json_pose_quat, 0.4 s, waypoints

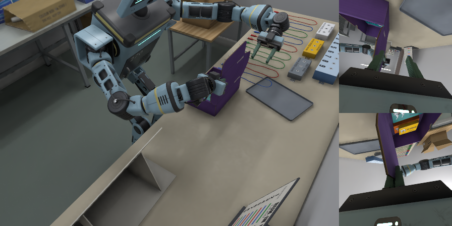R 624 -64 201, -1 90 -44, -100 0 3, 3. L 676 205 174, -1 -90 -44, 100 1 -3, 60. Base. Camera 1016 -846 913, -46 52 -72, 79 61 -7
{"right": {"position": [0.624, -0.064, 0.201], "rotation": [0.364, -0.594, 0.606, 0.384], "gripper": 0.003}, "left": {"position": [0.676, 0.205, 0.174], "rotation": [0.365, 0.592, 0.609, -0.381], "gripper": 0.060}, "base": [0.000, 0.000, 0.000]}

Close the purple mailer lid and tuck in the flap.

{"right": {"rotation": [0.365, -0.597, 0.605, 0.381], "gripper": 0.000}, "left": {"position": [0.653, 0.200, 0.172], "rotation": [0.368, 0.592, 0.610, -0.377]}}
